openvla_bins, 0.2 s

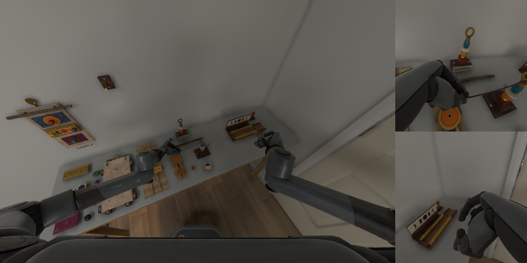R 294 38 616, -23 2 97, 87 -44 21, 6, tips 17 31 107, 25 62 109, 6 44 75, -13 40 67. L -112 112 756, 71 34 62, 31 64 -71, 0, tips 14 -42 123, 24 -49 125, 6 -45 63, -14 -42 56. Base. Head 0 50. Camera 730, 0 -64 -77

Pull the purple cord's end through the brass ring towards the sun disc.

128 128 128 128 128 128 16 128 128 128 128 128 128 128 128 128 128 128 128 128 128 128 128 125 124 0 127 146 130 130 109 133 128 128 135 128 129 132 128 128 128 128 128
